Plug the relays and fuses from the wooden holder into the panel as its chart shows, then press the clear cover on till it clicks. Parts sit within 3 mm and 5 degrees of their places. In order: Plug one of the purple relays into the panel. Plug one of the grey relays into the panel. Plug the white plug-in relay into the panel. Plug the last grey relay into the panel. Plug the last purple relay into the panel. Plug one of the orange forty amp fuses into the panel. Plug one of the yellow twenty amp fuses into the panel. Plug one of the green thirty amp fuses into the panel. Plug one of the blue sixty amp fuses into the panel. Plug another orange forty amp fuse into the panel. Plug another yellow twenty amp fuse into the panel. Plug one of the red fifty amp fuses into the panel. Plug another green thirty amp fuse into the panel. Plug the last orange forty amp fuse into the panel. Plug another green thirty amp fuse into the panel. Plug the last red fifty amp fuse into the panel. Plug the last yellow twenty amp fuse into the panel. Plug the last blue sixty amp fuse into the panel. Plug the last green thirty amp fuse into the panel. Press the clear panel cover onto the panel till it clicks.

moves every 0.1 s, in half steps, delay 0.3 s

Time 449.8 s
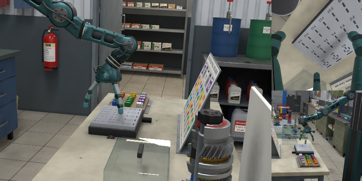C515 R475603559500600500599500513148t500416653i573542653m427542653e432520562

hold
R503502490501498497500t500506500i495497500m505497500
R507504477504494494500t500512500i490494500m510494500
R506504456508490491500t500511500i490494500m510494500
R506504437508484487500t500509500i491495500m509495500
R501504415509480482500t500506500i491495500m509495500
R493502399510474480500t500505500i491495500m509495500
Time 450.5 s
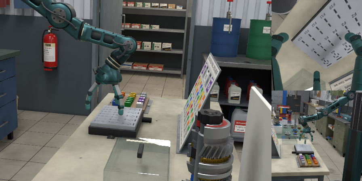C515 R477603556503600502599497516133t500425653i565537653m435537653e431521561

R478498391506472481500t500505500i491495500m509495500
R466494393502472482500t500507500i491495500m509495500
R453490400497474486500t500508500i490494500m510494500
R442488405495474491500t500508500i490494500m510494500
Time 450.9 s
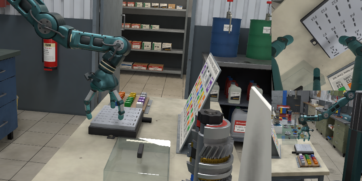C515 R476604537514598511593483531111t500434653i554531653m446531653e423530552

R432486413494476494500t500508500i490494500m510494500
R426484420492476496500t500508500i490494500m510494500
R419482428491478499500t500508500i489494500m511494500
R412480435490480501500t500510500i489494500m511494500
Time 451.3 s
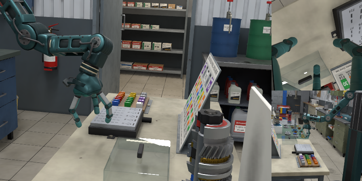C515 R466601515521597514583475549087t500443653i542525653m458524653e410539544

R409478442491480503500t500512500i489494500m511493500
R407476449490482508500t500512500i495497500m505497500
R402476455491484510500t500513499i495497499m505497499
R400476460491486510500t500513499i496498499m504498499
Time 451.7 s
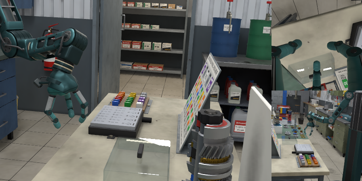C515 R448597500520597511574478563060t500455653i530517653m470517653e397546541

R399474469489486512500t500505498i491495497m509495497
R397472476490486514500t500515493i476486488m524486488
R403474482492490513500t500503501i500500501m499500501
R416476489494492513500t500510498i491495496m509495496
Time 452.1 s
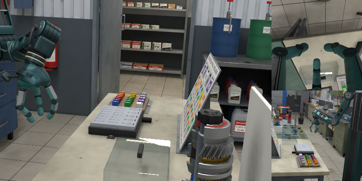C515 R427592490513599506567487573039t500471652i523513652m477513652e386551542

R435480495496494512500t500496504i512507506m488507506
R453486497497496510500t500496502
R472492499498498507500
hold
